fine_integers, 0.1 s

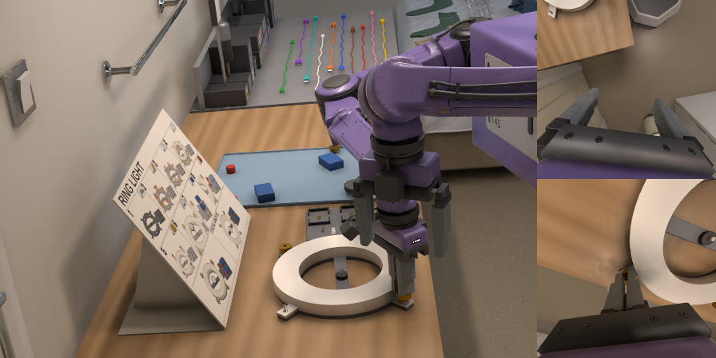R 381 78 44, 0 0 -100, 22 -98 0, 9. L 472 328 281, 0 0 -100, -72 69 0, 94. Base. Camera 855 1316 868, -19 -89 -41, -96 26 -12
38137,7836,4400,-31194,-3494,41,871,47204,32837,28078,12316,-28898,13,9400,0,0,0

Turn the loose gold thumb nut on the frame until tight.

38150,7823,4344,-28933,-12222,61,936,47198,32834,28086,12318,-28901,10,9400,5,0,-3
